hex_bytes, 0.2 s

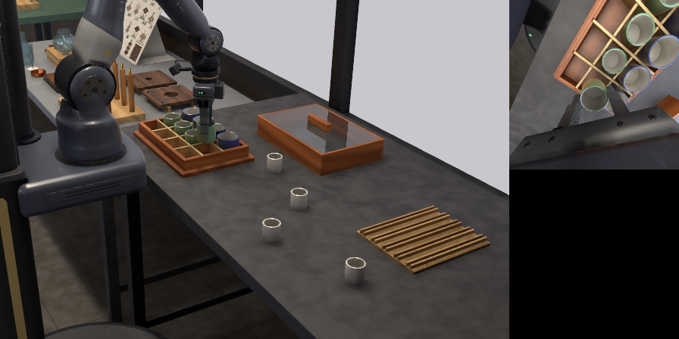R -106 682 1644, 1 100 0, 9 0 100, 48. Base. Camera 790, 1 44 90, 100 -3 0

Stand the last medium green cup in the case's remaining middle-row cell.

7F27F48B2800800800A5F800800800
